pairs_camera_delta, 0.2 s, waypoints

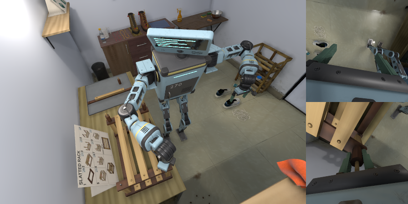R 75 342 777, 10 64 77, 42 -72 55, 29. L 700 -31 1171, 9 63 77, -95 28 -12, 110. Base. Camera 1084, -9 -63 -77

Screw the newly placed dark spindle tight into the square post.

R: position x=+0 y=+0 z=+0 rotation rx=+0.1 ry=+0.8 rz=+1.0 grip=-4 | L: position x=+0 y=+0 z=+0 | base forward=+0 left=+0 turn_left=+0.0
